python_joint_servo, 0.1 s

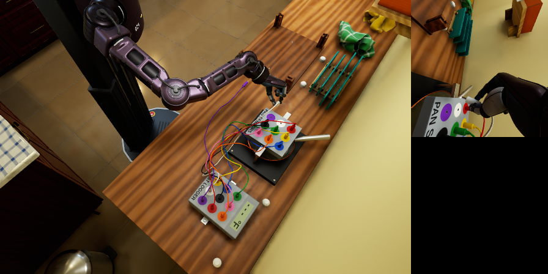R joints 63 34 -66 81 17 -66 19, 669 -210 207, 30 -53 -79, 93 35 11, 2, tips 15 28 105, 14 49 106, 5 37 55, -9 35 49, -18 34 45. Torso joints 800. Base. Camera 476 -764 942, -7 46 -89, 99 12 -2
arm.servo_j([1.099, 0.594, -1.154, 1.421, 0.305, -1.149, 0.340])
arm.gripper.move(0.002)
arm.move_thumb(0.015, 0.028, 0.105)
arm.move_index(0.014, 0.049, 0.106)
arm.move_middle(0.005, 0.037, 0.055)
arm.move_ring(-0.009, 0.035, 0.049)
arm.move_little(-0.018, 0.034, 0.045)
torso.move(0.800)
base.move(0.000, 0.000, 0.000)

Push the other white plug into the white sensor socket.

arm.servo_j([1.119, 0.596, -1.202, 1.347, 0.278, -1.070, 0.226])
arm.gripper.move(0.000)
arm.move_thumb(0.015, 0.036, 0.103)
arm.move_index(0.015, 0.041, 0.104)
